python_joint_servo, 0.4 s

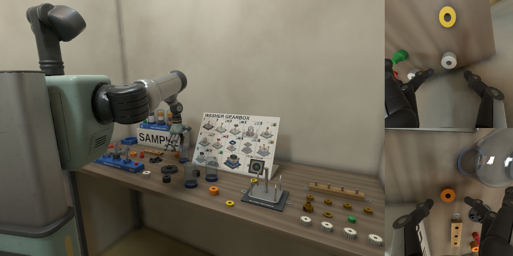R joints 102 12 -131 54 -67 33 -32, 675 -205 884, -4 -1 -100, -96 26 4, 61, tips 0 -41 145, 23 102 129, 0 38 147, -23 103 129. L joints 108 53 -124 85 -65 1 69, 615 438 885, 20 10 -97, -60 80 -4, 60, tips 0 40 145, 23 -102 129, 0 -38 146, -23 -99 133. Torso joints 702. Base. Camera -549 -564 1291, 95 21 -22, 21 -98 -3
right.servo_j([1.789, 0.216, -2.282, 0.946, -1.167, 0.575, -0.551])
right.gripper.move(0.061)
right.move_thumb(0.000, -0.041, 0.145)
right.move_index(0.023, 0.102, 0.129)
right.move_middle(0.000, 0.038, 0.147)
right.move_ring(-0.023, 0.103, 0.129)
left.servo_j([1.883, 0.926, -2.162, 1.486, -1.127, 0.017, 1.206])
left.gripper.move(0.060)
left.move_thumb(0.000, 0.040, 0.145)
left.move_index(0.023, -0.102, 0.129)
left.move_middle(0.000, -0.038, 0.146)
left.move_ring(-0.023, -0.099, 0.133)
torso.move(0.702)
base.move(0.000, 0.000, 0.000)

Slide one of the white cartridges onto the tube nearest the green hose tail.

right.servo_j([1.786, 0.222, -2.277, 0.949, -1.161, 0.573, -0.550])
right.gripper.move(0.062)
right.move_thumb(0.000, -0.040, 0.145)
right.move_index(0.023, 0.103, 0.129)
left.servo_j([1.770, 0.920, -2.117, 1.456, -1.077, -0.032, 1.192])
left.gripper.move(0.044)
left.move_thumb(0.000, 0.032, 0.145)
left.move_middle(0.000, -0.029, 0.146)
left.move_ring(-0.023, -0.103, 0.129)
torso.move(0.703)
